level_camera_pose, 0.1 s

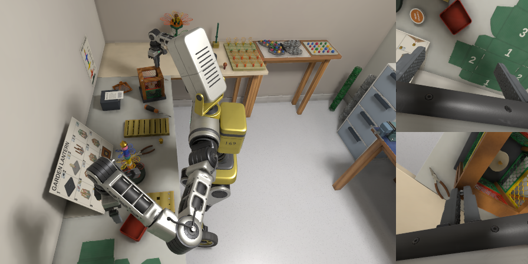R -224 937 1391, 0 100 0, -49 0 -87, 8. L -233 785 347, 0 100 0, 29 0 -96, 110. Base. Camera 1925, 4 76 65, 100 -5 0
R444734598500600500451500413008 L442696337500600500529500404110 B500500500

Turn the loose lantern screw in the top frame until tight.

R444734597500600500416500446005
